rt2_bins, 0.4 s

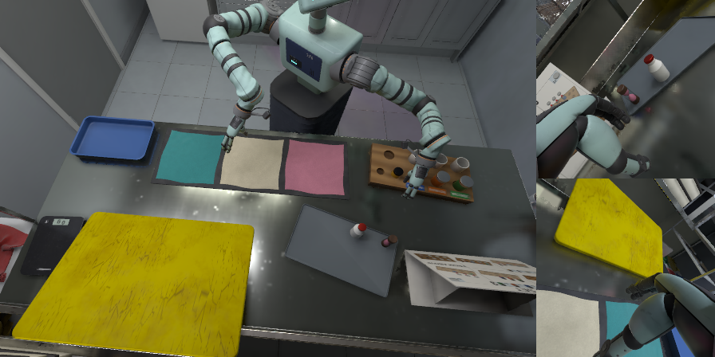R 558 63 194, 0 0 -100, 100 0 0, 81, tips 13 -10 103, 18 89 104, 3 90 105. L 243 632 131, 3 1 -100, -88 -47 -3, 50, tips 13 -8 104, 17 -71 106, 3 -70 105. Base. Camera 906 530 1055, -33 -29 -90, -68 73 1

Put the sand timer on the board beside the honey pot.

0 128 128 128 128 128 128 0 128 128 128 128 128 128 128 128 128 188 155 139 124 133 132 93 128 128 128 128 128 128 128 128 128 128 128 128
